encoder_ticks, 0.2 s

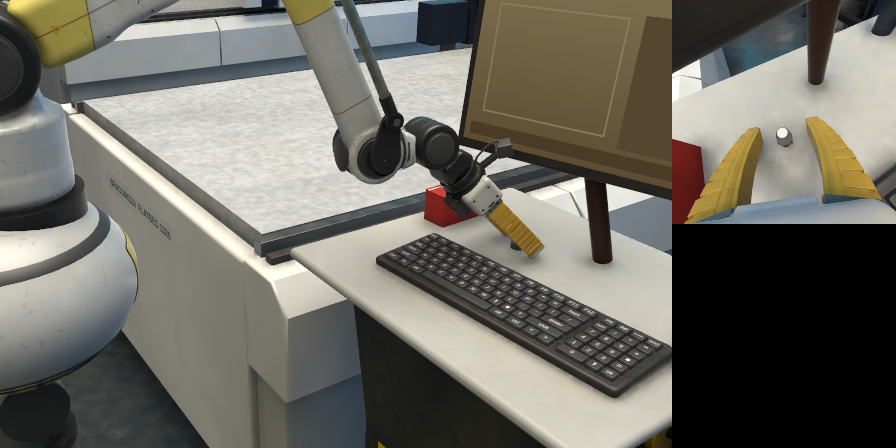R joints 13 67 156 -4 45 6, 778 -185 17, 67 -21 -71, -30 -95 0, 67. Torso joints 237. Camera -117 -939 553, 51 75 -41, 83 -56 1
2194,2811,3818,1997,2564,2121,67,237

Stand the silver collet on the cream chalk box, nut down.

2194,2812,3817,1998,2564,2121,27,237
